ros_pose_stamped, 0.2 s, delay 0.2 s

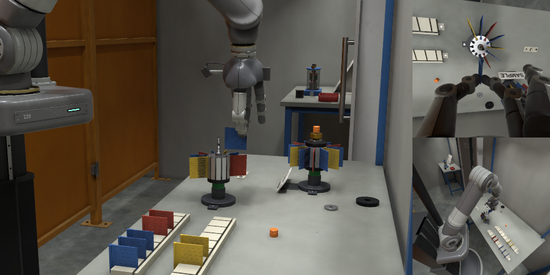R 447 389 1061, -6 11 -99, -38 91 13, 0, tips 0 -12 175, 30 97 176, 0 8 177, -30 95 176. Base. Camera 1180 -692 1296, -61 77 -20, 79 62 0
pose: {position: {x: 0.4466, y: 0.3887, z: 1.0615}, orientation: {x: 0.198, y: -0.978, z: -0.061, w: 0.018}}
gripper: {position: 0.0000}
thumb: {thumb_x: 0.0000, thumb_y: -0.0118, thumb_z: 0.1751}
index: {index_x: 0.0303, index_y: 0.0972, index_z: 0.1757}
middle: {middle_x: 0.0000, middle_y: 0.0079, middle_z: 0.1774}
ring: {ring_x: -0.0303, ring_y: 0.0949, ring_z: 0.1762}
base: {forward: 0.0000, left: 0.0000, turn_left: 0.000}

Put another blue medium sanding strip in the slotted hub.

pose: {position: {x: 0.4472, y: 0.3932, z: 1.0523}, orientation: {x: 0.198, y: -0.978, z: -0.065, w: 0.017}}
thumb: {thumb_x: 0.0000, thumb_y: 0.0052, thumb_z: 0.1664}
index: {index_x: 0.0303, index_y: 0.0968, index_z: 0.1759}
middle: {middle_x: 0.0000, middle_y: -0.0200, middle_z: 0.1624}
ring: {ring_x: -0.0303, ring_y: 0.0941, ring_z: 0.1758}
